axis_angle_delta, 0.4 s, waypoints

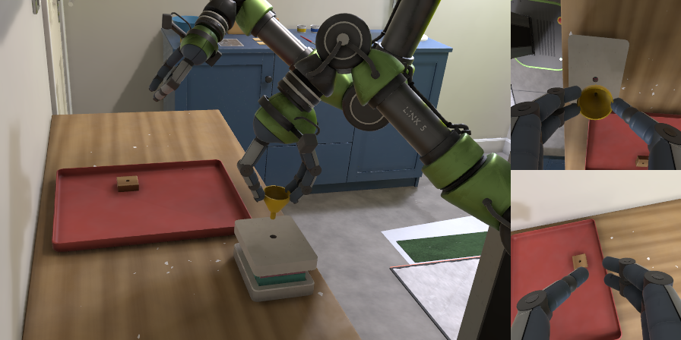R 557 -379 189, 61 -7 -79, -9 -100 2, 17, tips 0 -17 146, 12 16 146, -12 17 147. L 416 -30 144, 1 -5 -100, 100 4 1, 35, tips 0 27 145, 12 -25 146, -12 -25 146. Base. Camera 649 675 532, -24 -87 -43, -97 24 6

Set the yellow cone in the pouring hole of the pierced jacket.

right position: 1.4 -4.1 0.7; rotation: -0.90 -0.41 -0.12 15.8; gripper: 1.7; index: 0.0 -0.1 0.0; middle: 0.0 0.0 0.0
left position: -0.2 0.1 -1.3; rotation: 0.92 0.30 -0.25 2.8; gripper: 2.0; thumb: 0.0 -0.8 -0.2; index: 0.0 0.6 -0.1; middle: 0.0 0.6 -0.2
base: 0.0 0.0 0.0
